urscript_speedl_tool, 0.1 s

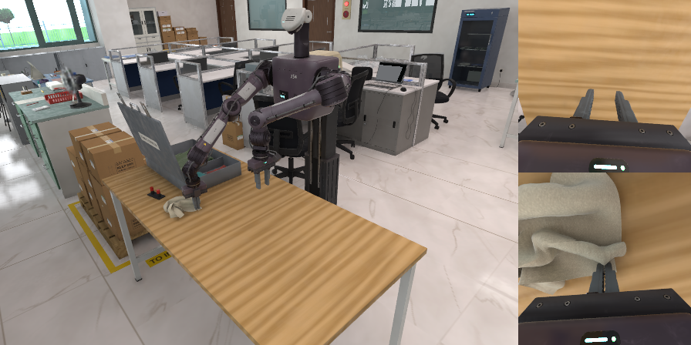R -351 860 1392, 0 100 0, 87 0 50, 2. L -21 662 1226, 0 100 1, -76 1 -64, 37. Base. Camera 1674, -2 44 90, 100 5 0

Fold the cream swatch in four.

speedl(in_tool([0.000, 0.000, 0.000, 0.00, 0.00, 0.00]), a=5) # right
rq_move(255) # right
speedl(in_tool([0.000, 0.000, 0.000, 0.00, 0.00, 0.00]), a=5) # left
rq_move(170) # left
set_base([0.000, 0.000, 0.00])
